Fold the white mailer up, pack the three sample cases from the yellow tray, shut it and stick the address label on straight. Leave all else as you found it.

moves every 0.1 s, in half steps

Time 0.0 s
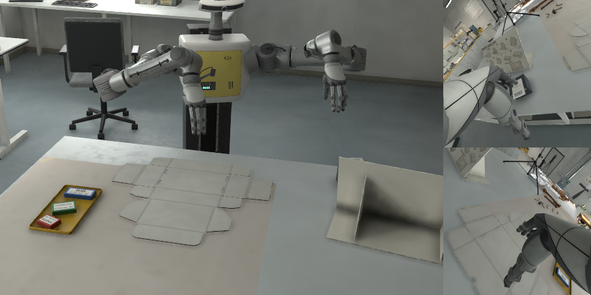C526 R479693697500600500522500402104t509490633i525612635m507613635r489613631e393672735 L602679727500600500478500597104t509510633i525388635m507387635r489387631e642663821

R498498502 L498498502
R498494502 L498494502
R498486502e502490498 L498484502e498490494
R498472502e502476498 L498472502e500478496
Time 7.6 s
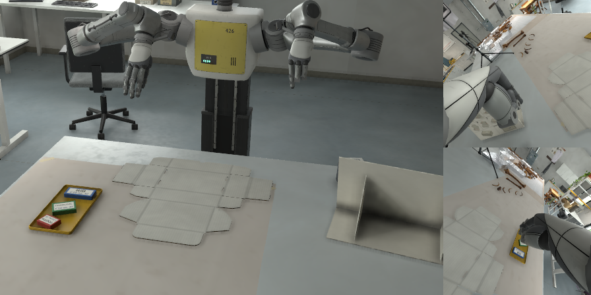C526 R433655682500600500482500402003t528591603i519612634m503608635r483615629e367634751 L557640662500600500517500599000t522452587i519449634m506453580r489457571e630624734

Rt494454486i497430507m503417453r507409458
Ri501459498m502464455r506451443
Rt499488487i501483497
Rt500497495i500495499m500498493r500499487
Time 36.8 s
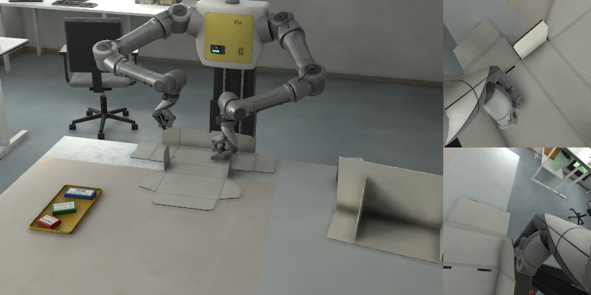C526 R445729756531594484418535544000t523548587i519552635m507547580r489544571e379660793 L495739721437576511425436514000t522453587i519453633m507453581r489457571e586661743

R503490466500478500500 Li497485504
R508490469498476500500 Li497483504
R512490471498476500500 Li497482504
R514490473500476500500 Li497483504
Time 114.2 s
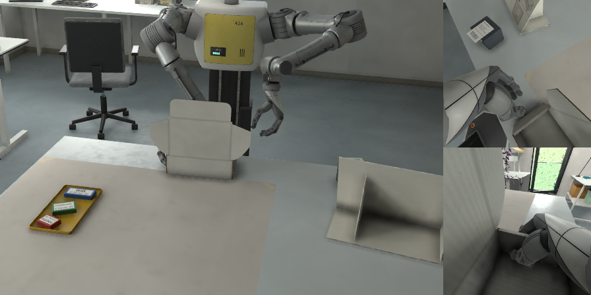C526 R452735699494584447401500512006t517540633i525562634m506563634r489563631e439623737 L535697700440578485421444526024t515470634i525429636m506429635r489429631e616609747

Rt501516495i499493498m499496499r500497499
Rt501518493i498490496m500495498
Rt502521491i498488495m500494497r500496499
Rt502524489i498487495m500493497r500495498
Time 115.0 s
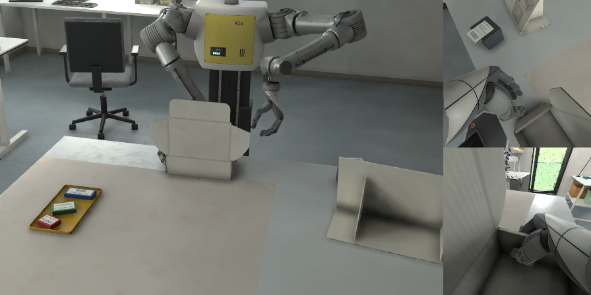C526 R452735699494584447401500512004t517542633i524562634m507562635r489562631e440623737 L535697700440578485421444526024t515470634i525429636m506429635r489429631e616609747

Rt502526489i498484494m499492497
Rt502529486i499483493m499491496
Rt502529486m499492496
R496498504t501524489i497486494m500494497r500497499
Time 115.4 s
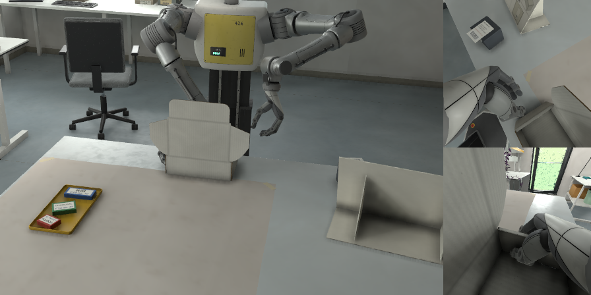C526 R452735699494584447401500512004t517542633i525561635m506562634r489561631e440623737 L535697700440578485421444526024t515470634i525429636m506429635r489429631e616609747

Rt501520492i498488496m500495498r500498499
Rt501520492
Rt501520492i499488495
Rt500520492i498488495
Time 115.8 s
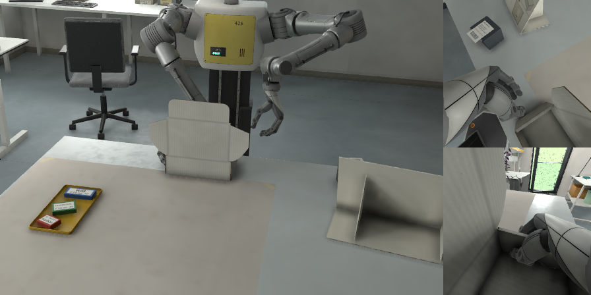C526 R452735699494584447401500512004t517541633i525561635m507562635r489562631e439622737 L535697700440578485421444526024t515470634i525429636m506429635r489429631e616609747

Rt500519492i498489495
R500498502500504500500t500519493i498490496r500498500
R500500502498508500500t500518493m500496498r500499500
R498506502494506500500t500517493
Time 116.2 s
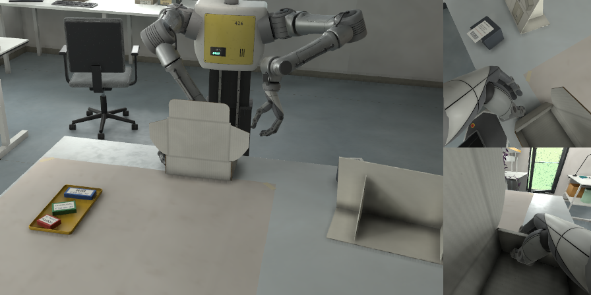C526 R452735699492584446401500516004t517541633i525561635m507562635r489562631e440623737 L535697700440578485421444526024t515470634i525429636m506429635r489429631e616609747

R498508502494502500500t500517493i498491496r500497499
Rt500519492i498489496m499495498
Rt500522491i498488495m499494498
R498506502498500500500t501524489i498486494m499493497r500496499
Rt501524489
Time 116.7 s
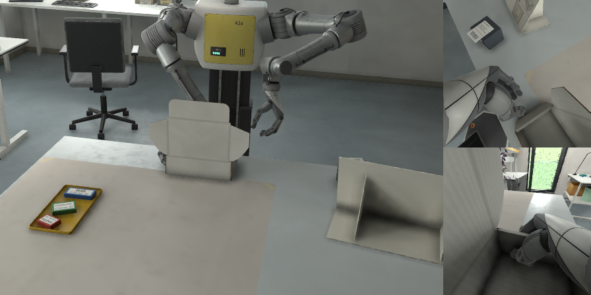C526 R452735699492583445401501516004t517541633i524561634m506562634r488562631e440624737 L535697700440578485421444526024t515470634i525429636m506429635r489429631e616609747

Rt500524490i498487495
R496508502498500504500t500515495i499492497m500496499r500498499
R496510502497498512500t500503500i500499500m500499500r500499500
R494512502496498520500t500499500i500501500m500501500r500501500e524536498
R492514499496498522500r500502500e520546500 Le498506498
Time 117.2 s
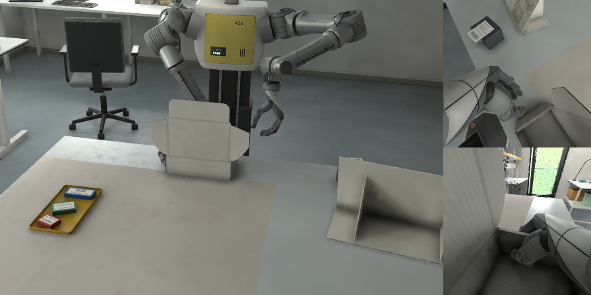C526 R452735699486582444401493514007t517539634i524561635m506561634r488561631e443626736 L535697700440578485421444526024t515470634i525429636m506429635r489429631e616609747

R492514499494498524500t500501499i500502500m500502500e528546500 Le494496498
R492514499490498525500t500502499m500502500r500502500
R492516499488500527500t500501498i500505500m500505500r500505500
R492516499486500527500t500498499i500507501m500508501r500509500
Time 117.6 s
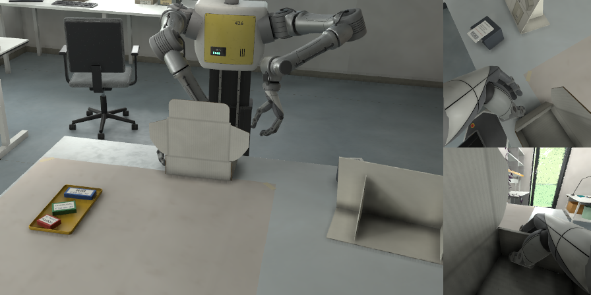C526 R451735699475579444403478511016t515532634i524564634m506564634r488565631e448630736 L535697700440578485421444526024t515470634i525429636m506429635r489429631e615609746

R492518497484500529500t500498499i500507501e538564505
R492518497482502529500e523576508
R492520497478504526500t500501499e517578509
R490524497476504520500i500501500e519574510
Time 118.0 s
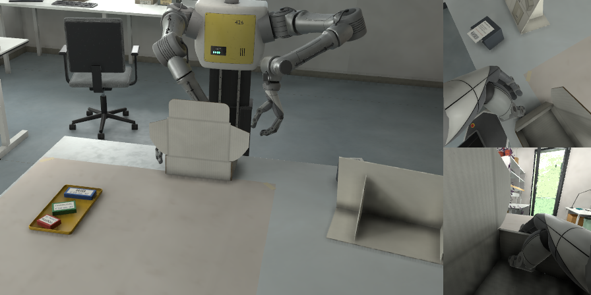C526 R449733698465573442407463510030t514524634i524571635m506571635r488572631e450636737 L535697700440578485421444526024t515470634i525429636m506429635r489429631e615608746

R492528499477504514500t501506499e519568510
Rt501508500
R494528500477504512500t502509500
Rt502510499
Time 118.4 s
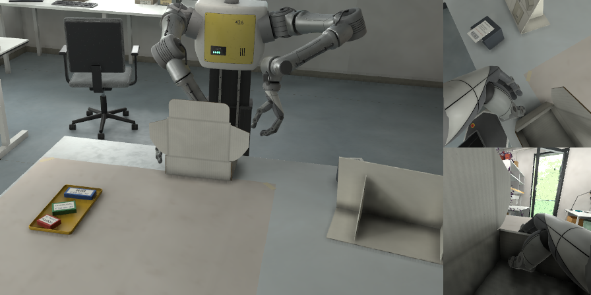C526 R449733698464573442408462510031t514524635i524571635m506571635r488572631e448638737 L535697700440578485421444526024t515470634i525429636m506429635r489429631e615609746

Rt502511499
Rt501508499i500504500m501504500r500504500
R492524499479506510500t501504499i500508500m501508500r500507500
R492522499483506511500t500501499i500510500m500510500r500509500
R494516500489506509500t500500498m500507500
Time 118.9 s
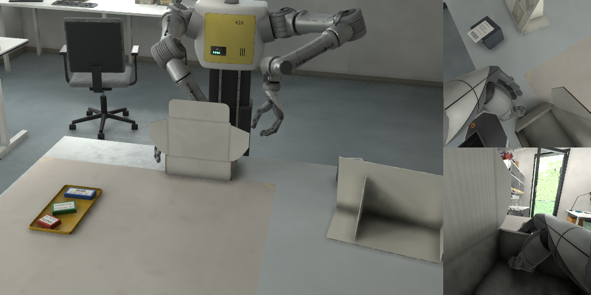C526 R449734699463573443408462509040t514523634i524580635m507580635r488580631e448638737 L535697700440578485421444526024t515470634i525429636m506429635r489429631e615609746

R496508500493504508500t500500499
R500500500496504506500t500500499
R502498500498504506500t500499500
R500502502494504506500
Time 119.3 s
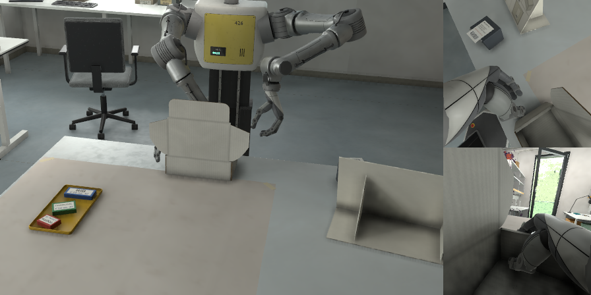C526 R449734698462574445409460509043t514522633i524582635m507582635r488582631e449638737 L535697700440578485421444526024t515470634i525429636m506429635r489429631e615608746

R498506504490502505500t500498501 L500498504
R496510502488502503500t500498501
R496514502486502503500
R496520502484500503500
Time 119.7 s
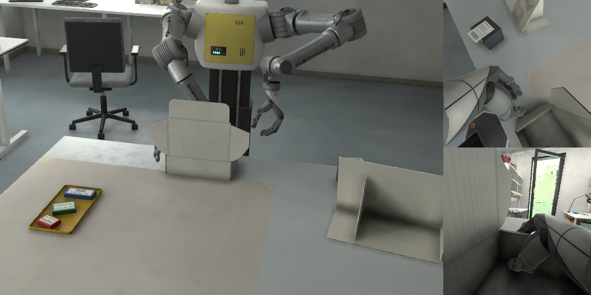C526 R449733698460571442409460512046t514520634i524582635m507582635r488582631e450639737 L535697700440578485421444526024t515470634i525429636m506429635r489429631e616608747

R496524502484500505500
R494526502482500505500
R494528502479500506500
hold
